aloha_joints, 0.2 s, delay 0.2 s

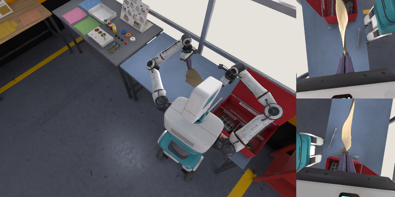R joints 124 18 -96 87 -54 81 -16, 428 22 361, 2 26 -97, 100 -8 0, 2. L joints 99 53 -63 88 109 -115 -49, 451 272 362, -2 -26 -97, -100 8 0, 2. Torso joints 399. Base. Camera -389 -108 1489, 33 36 -87, 63 -77 -8
[1.721, 0.919, -1.098, 1.537, 1.895, -2.002, -0.864, 0.02, 2.159, 0.313, -1.677, 1.526, -0.948, 1.422, -0.281, 0.01, 0.399, 0.000, 0.000, 0.000]

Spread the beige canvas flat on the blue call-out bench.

[1.722, 0.817, -1.107, 1.471, 1.873, -1.998, -0.897, 0.00, 2.171, 0.387, -1.688, 1.581, -0.953, 1.430, -0.241, 0.00, 0.399, 0.000, 0.000, 0.065]
